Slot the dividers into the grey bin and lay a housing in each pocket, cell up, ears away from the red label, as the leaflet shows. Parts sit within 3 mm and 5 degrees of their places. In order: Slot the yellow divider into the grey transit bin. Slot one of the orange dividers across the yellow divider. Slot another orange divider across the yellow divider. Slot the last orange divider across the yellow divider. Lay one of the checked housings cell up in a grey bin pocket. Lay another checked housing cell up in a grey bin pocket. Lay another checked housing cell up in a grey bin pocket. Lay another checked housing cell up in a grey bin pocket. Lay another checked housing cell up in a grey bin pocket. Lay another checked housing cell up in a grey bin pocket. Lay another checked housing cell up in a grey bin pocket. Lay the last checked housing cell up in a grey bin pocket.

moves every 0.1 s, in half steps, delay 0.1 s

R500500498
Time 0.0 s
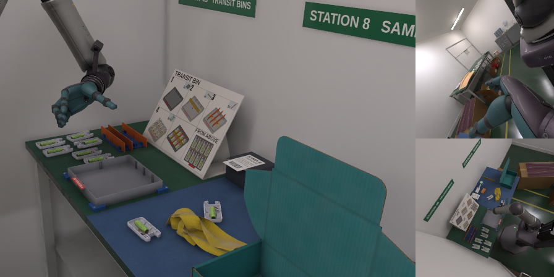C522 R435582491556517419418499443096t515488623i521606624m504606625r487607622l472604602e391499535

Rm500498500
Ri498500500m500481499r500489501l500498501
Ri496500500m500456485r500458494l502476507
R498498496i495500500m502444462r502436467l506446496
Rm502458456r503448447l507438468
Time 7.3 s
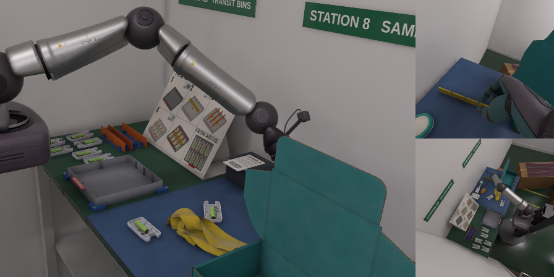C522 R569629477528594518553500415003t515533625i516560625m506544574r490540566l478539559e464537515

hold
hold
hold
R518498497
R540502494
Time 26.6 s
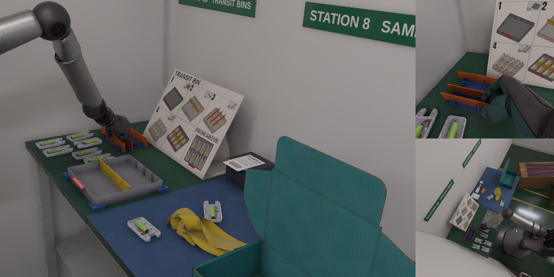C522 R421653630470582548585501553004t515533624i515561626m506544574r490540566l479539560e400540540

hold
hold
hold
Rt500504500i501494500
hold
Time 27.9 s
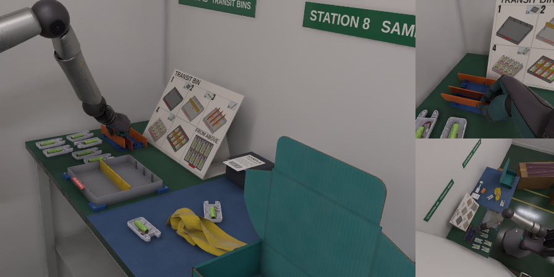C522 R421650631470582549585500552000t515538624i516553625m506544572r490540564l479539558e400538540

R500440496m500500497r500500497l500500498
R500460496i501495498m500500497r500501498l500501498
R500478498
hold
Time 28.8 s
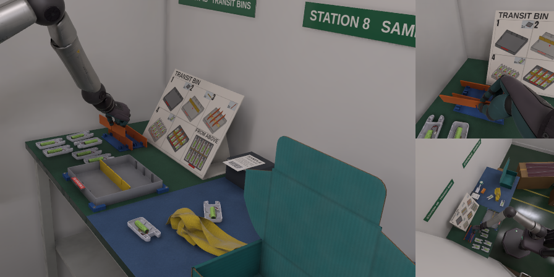C522 R421640630470582548585501553000t515538624i517552625m506544568r490541561l479540555e398530537

R522484366500532500500
R523494346498554498500
R525498340498572498500
R525498344496584498500
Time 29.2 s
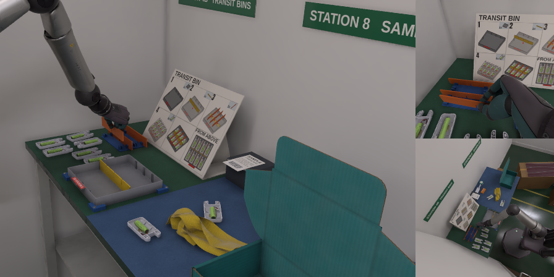C522 R425638609479582553593501536000t515538624i517552625m506544568r490541561l479540555e393517534

R526498352494588496500
R524498358494590496500
R522498365494590498500e418484569
R521498369494592498500e423492562
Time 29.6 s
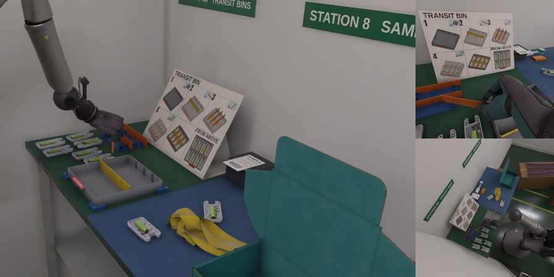C522 R430638589502583555600500496000t515538624i517552625m506544568r490541561l479540555e383512540

R521496371494592498500e431498556
R520498367494592500500e444504545
R522500361494590502500
R522502359496582502500
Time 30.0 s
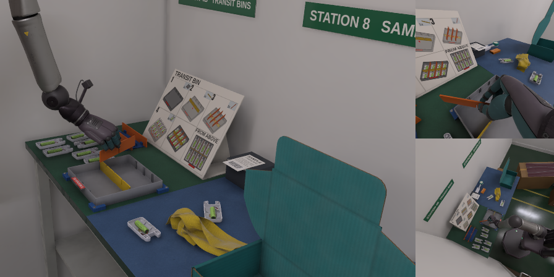C522 R434637568528585545586499448000t515538624i517552625m506544568r490541561l479540555e373511548

R522506365496572502500
R520516389496554502500
R515524417498536502500
R509522451
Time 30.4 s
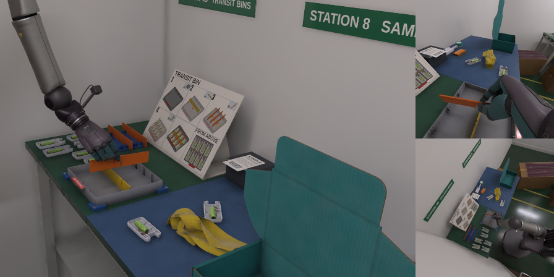C522 R439638546543586528558498418000t515538624i517552625m506544568r490541561l479540555e372512550

R503514476500508500500
hold
hold
hold
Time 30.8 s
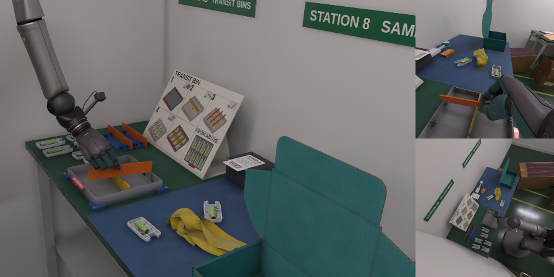C522 R440641540544586524551498414000t515538624i517552625m506544568r490541561l479540555e375515550

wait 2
R500502496
R502506496502502502500
R502510496
R502514498502504502500
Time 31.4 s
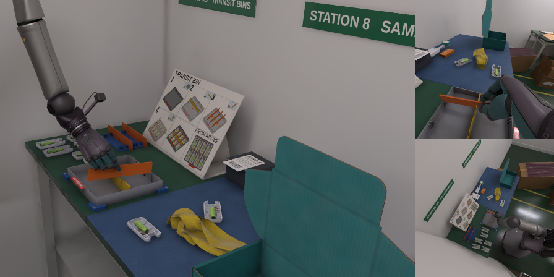C522 R440642540544586524550499414000t515538624i517552625m506544568r490541561l479540555e375515550

R500514498502504502500
R500514500500506502500
R500514498500504500500
R500514500502500498500
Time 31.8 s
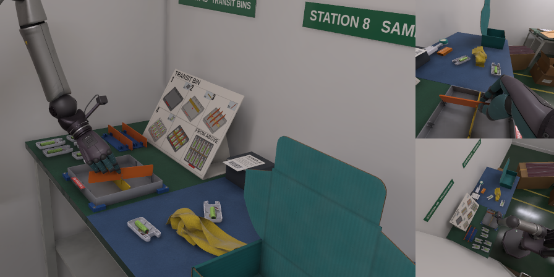C522 R441644540544587524548500412000t515538624i517552625m506544568r490541561l479540555e377517551

R500516498504498496500
R500516498506498494500
R500516498506498492500
R498514496507500490500
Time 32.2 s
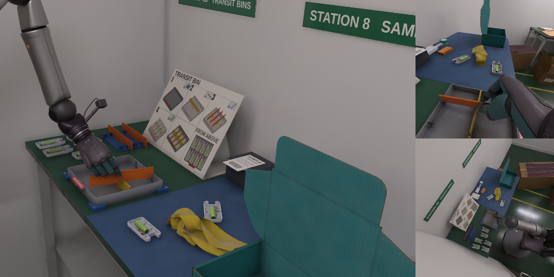C522 R441647540546585526549500413000t515538624i517552625m506544568r490541561l479540555e377520552

R498514496507500490500
R496514494506500492500
R496516494506500494500
R496516494
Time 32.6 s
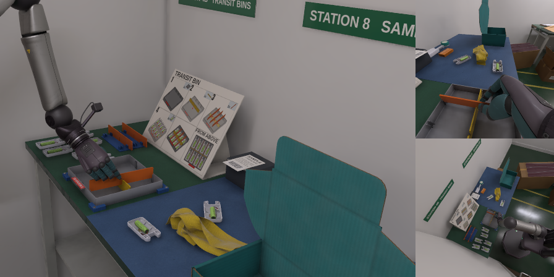C522 R440649540550582528549501413000t515538624i517552625m506544568r490541561l479540555e378523554

R498514496504500496500
R498514496
R498514496
R498514496
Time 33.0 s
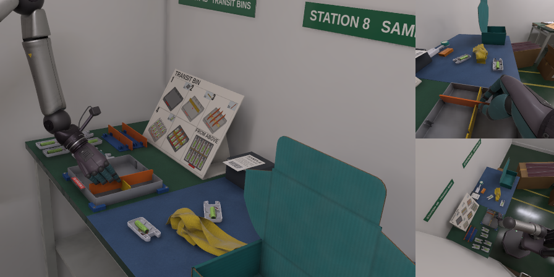C522 R440652540552580530549501413000t515538624i517552625m506544568r490541561l479540555e379526555

R498514498
R500514498
R500510498
hold
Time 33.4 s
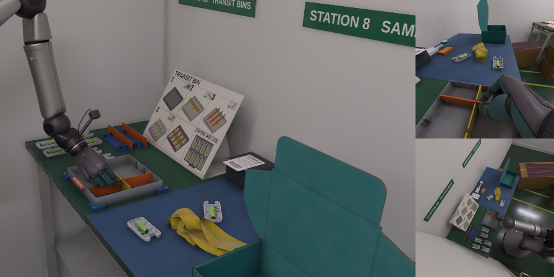C522 R440654540552580530549501413000t515538624i517552625m506544568r490541561l479540555e380529555

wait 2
Rt501504499i500497499r499501499
Rt501502499i500498499
Rt500499500i500501500r500499500
Rt500498500i500502500r501499501
Rt500496500i500504500
Rt500496500i500505500
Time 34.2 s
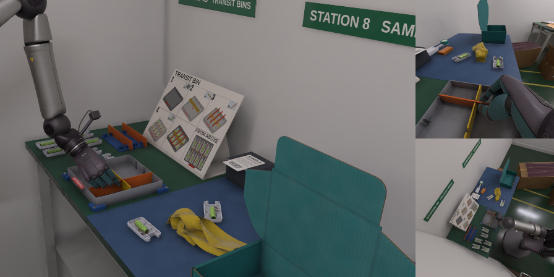C522 R440654540552580530549501413000t515537624i517553625m506544568r490540561l479540555e380529555

hold
Rt500499500i500503500
hold
R500480498500498498500t500501500i499501500l500500501
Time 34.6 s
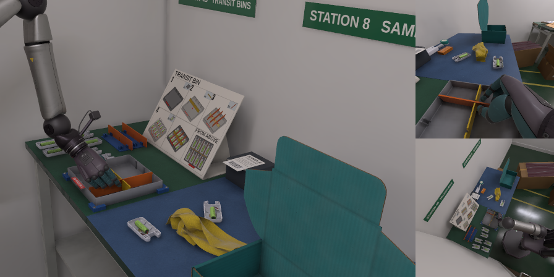C522 R440654540552580530549501413003t515533624i517558625m506544568r491540561l479540555e380529555

R498452502500496498500
R496430530500482500500i499501500m500500502r499500501l500500502
R490428577500464500500i500501500r499500502l500499502e453432491
R487444619500444500500i500501500m500501503l500499503e456448497
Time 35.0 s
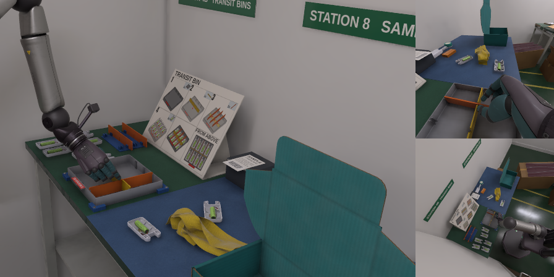C522 R440647542550580532553501415002t515534624i516559625m506544569r490540562l479540556e378524554

R483466649500430500500i500501500m500500502r500500502
R483484659498420500500m500500502r500500502
R483492661498412500500t500499500m500500502r500500502
R485496657498408500500m500500502r500500502
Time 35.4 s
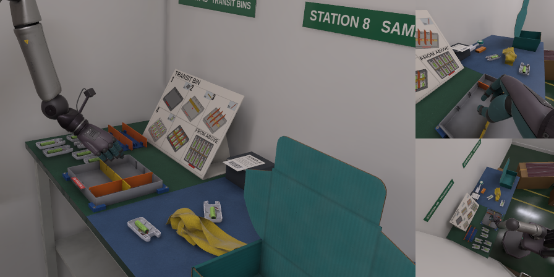C522 R437642566535581548581500441003t515534624i516560625m506544572r490540565l478539559e372518554

R485496655500408500500m500500502
R487498655500408500500
R485498657500408500500l500500501
R485498661500408500500
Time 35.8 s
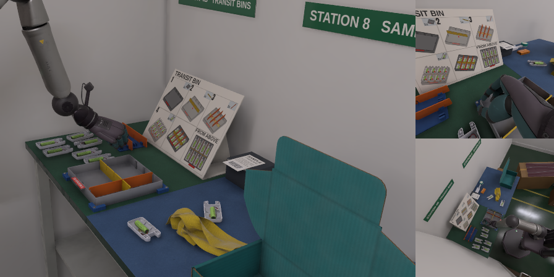C522 R433642592507581558599500487004t515533624i516560625m506544574r490540566l478539559e378518550

R484498667500410500500
R485500665500418500500
R487506657500430498500
R493516629502448498500
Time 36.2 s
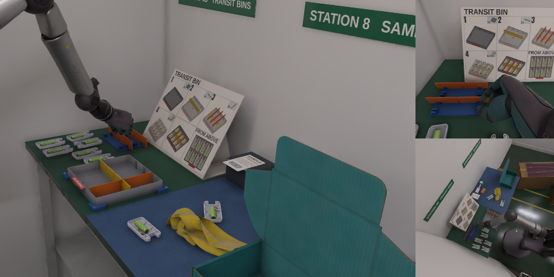C522 R428643619479582553594501535004t515533624i516560625m506544574r490540566l478539560e390524543

R497528594502468498500
R501530554502484500500
R499520526
hold
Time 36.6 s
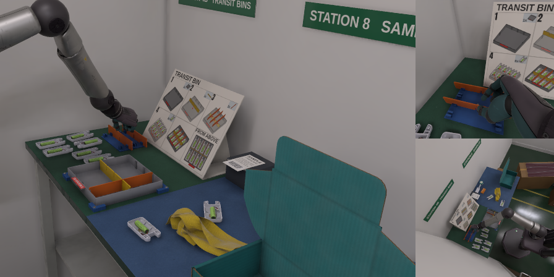C522 R427647634470582549585500552004t515533624i516560625m506544574r490540566l478539560e399537540

hold
hold
hold
R500502498
R500506498
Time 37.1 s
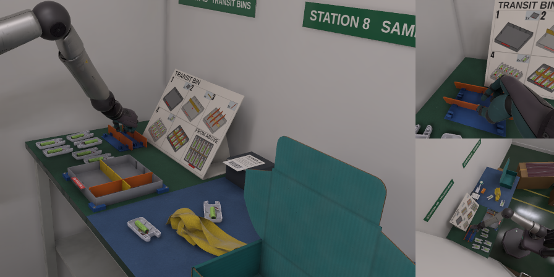C522 R427647635470582549585500552004t515533624i516560625m506544574r490540566l478539560e400539540

R500510500
R498512500
R498514500
R498514498
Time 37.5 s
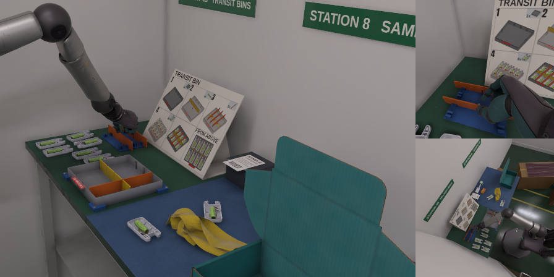C522 R427649635470582549585500552004t515533624i516560625m506544574r490540566l478539560e401541540

R500514496
R500514496
R500514496
R500514498
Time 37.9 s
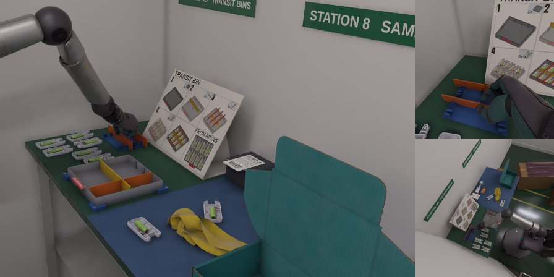C522 R427652635470582549585500552004t515533624i516560625m506544574r490540566l478539560e401543541

R500510498
hold
hold
hold
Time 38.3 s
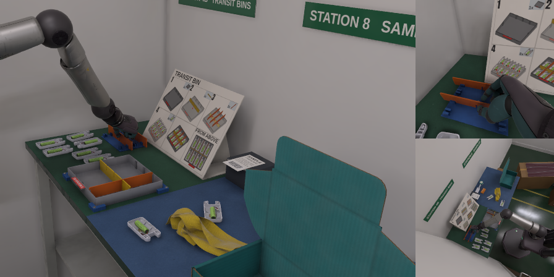C522 R427654635470582549585500552004t515533624i516560625m506544574r490540566l478539560e401545541

Rt500505500i500496500
hold
Ri500496500
Rt499504500i500496500
Rt499504500i500496500
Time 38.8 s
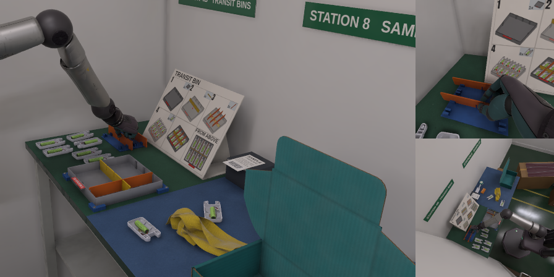C522 R427654635470582549585500552000t515538624i516556625m506544574r490540566l478539560e401545541

Rt500504500i501496500
Rt500502499i500498499
Rt501504498i501496498m500500498r500500498l501500498
R498496498m500500497r500500497
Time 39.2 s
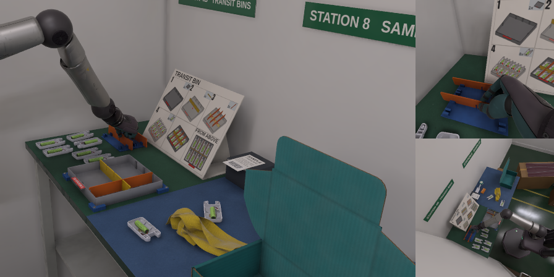C522 R427654635470582549585500552000t515539625i516554626m506544574r490540566l478539560e401545541

R498486498t501506499i501494499m500500497l501500497
R498470498t500506499m500500497r500500497
R500448498m500500497r500500497l500500498
R500434496l500501498
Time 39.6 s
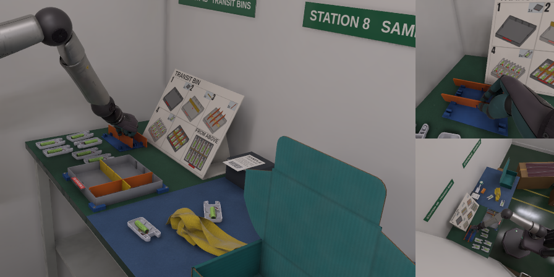C522 R427651635470582549585500552000t515540625i516554626m506544570r490540563l479539557e401543541

R500432496
R498444496m500500499r500501499
R498464498
hold
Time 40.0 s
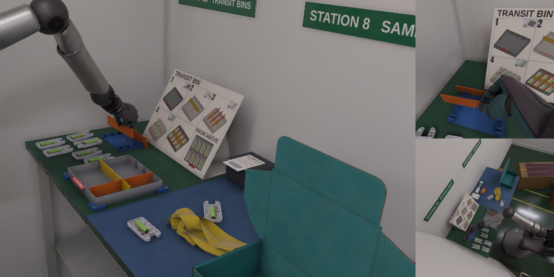C522 R427642635470582549585500552000t515540625i516554626m506544568r490541561l479540555e400536538

R500492498
hold
hold
R500496494
R501488474
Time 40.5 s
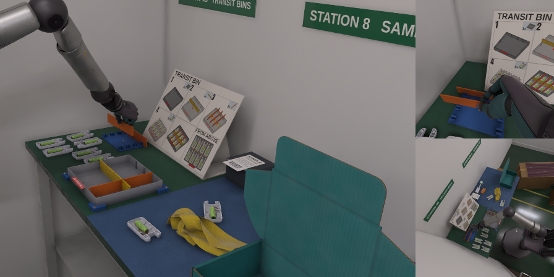C522 R427640635470582549585500552000t515540625i516554626m506544568r490541561l479540555e399534538

R501480446500502500500
R500480404500516500500e473434490
R501488370498534498500e441416517
R500494354498554498500e405412554
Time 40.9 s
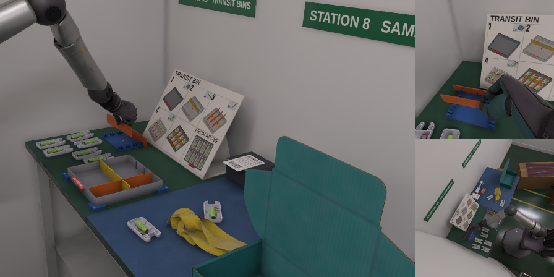C522 R428638626472582550587500549000t515540625i516554626m506544568r490541561l479540555e399529535

R504496352498572496500e388428575
R506496357498582496500
R506496365496588494500
R505496374494588494500
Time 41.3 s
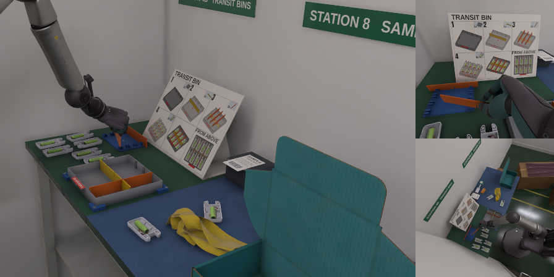C522 R429638604492583556599500514000t515540625i516554626m506544568r490541561l479540555e384517544

R501496380494588494500
R499496382494588496500
R499496384494588496500
R499498382494588498500
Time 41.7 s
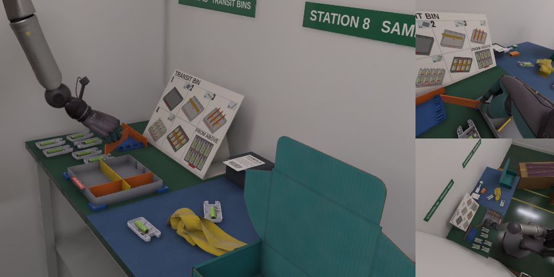C522 R430638584520584550594497467000t515540625i516554626m506544568r490541561l479540555e366514556

R499498382496586498500
R501500378496580500500
R501504378496572500500t502506498
R502516394496556502500
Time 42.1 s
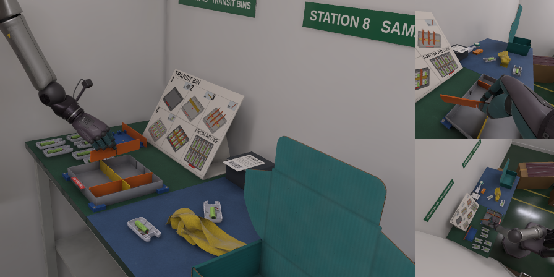C522 R432637565541585534570495428000t515540625i516554626m506544568r490541561l479540555e352517563

R499526418498538502500
R499524450498522502500
R499516474
hold
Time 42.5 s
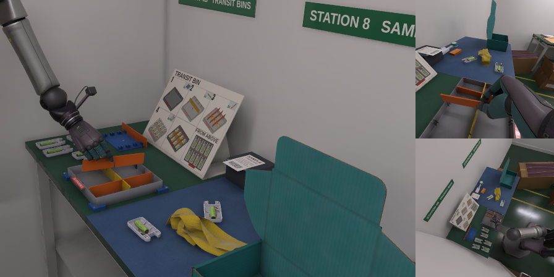C522 R432640552546586524553495415000t515540625i516554626m506544568r490541561l479540555e356519563

hold
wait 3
R500500498
R498506498
R498510498500500498500
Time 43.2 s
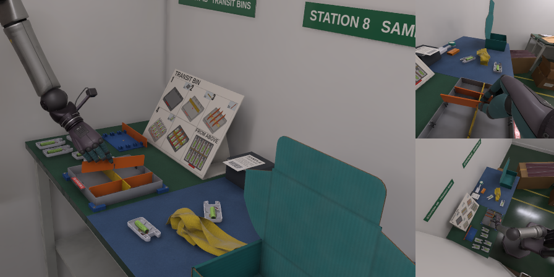C522 R432641552546586523552495415000t515540625i516554626m506544568r490541561l479540555e357519563

R496514498500502498500
R498514500500504500500
R498514500500506500500
R500514498
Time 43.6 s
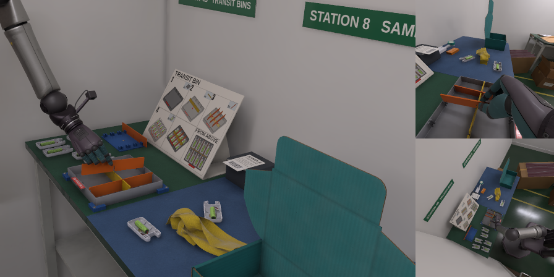C522 R432643552547586522551494414000t515540625i516554626m506544568r490541561l479540555e357522564

R500514498
R502514498502500498500
R502514498506498494500e481530521
R500514496508498492500e473534526
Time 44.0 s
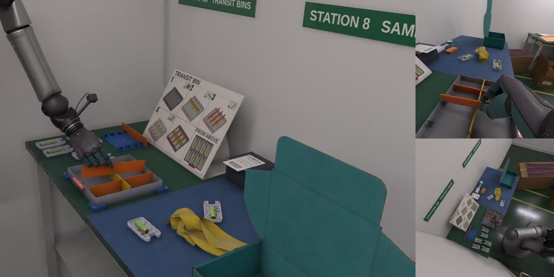C522 R432646552548585522550494413000t515540625i516554626m506544568r490541561l479540555e358524565

R498514496507498490500e470536528
R498514496506500492500e475534523
R498516496506500492500e481532521
R498516494506500494500e483530517
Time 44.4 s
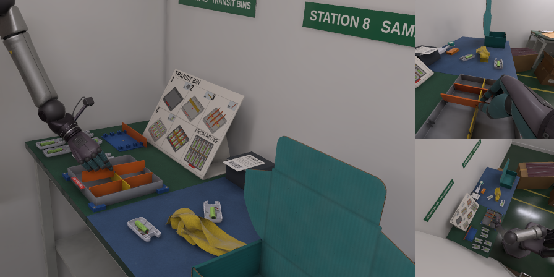C522 R432648552552582525550495414000t515540625i516554626m506544568r490541561l479540555e354529569

R496516494504500494500
R496516496504500496500
R496514496
R498514496502500498500
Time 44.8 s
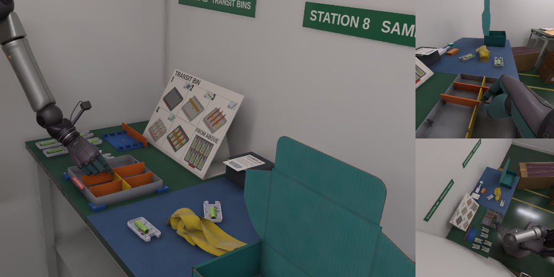C522 R432651552554580527550495414000t515540625i516554626m506544568r490541561l479540555e351534572

R500514496
R500514496
R500514496
R500510496
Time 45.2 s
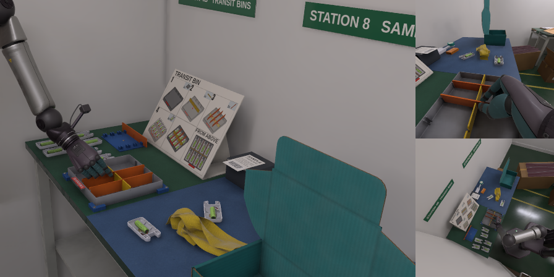C522 R432653552555579527550495414000t515540625i516554626m506544568r490541561l479540555e351536573

hold
hold
Rt500505499i501494498
R498502498
hold
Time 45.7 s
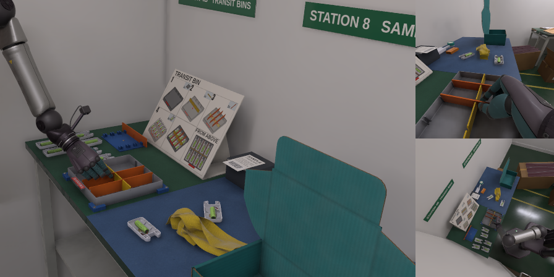C522 R432654552555579527550495414000t516540625i517554626m506544568r490541561l479540555e351538573

R500498498
hold
hold
R500500496
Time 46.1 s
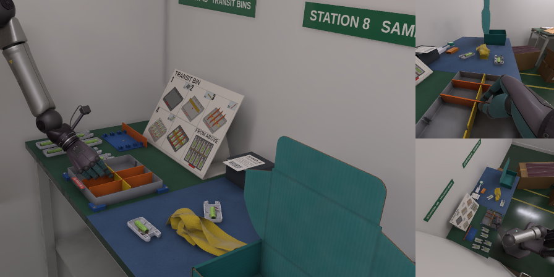C522 R432654552555579527550495414000t516539625i517553626m506544568r490541561l479540555e351537573

Rt500504499i500497499
Rt500501500i500499500
Rt500498500i500501500
Rt500496500i500503500
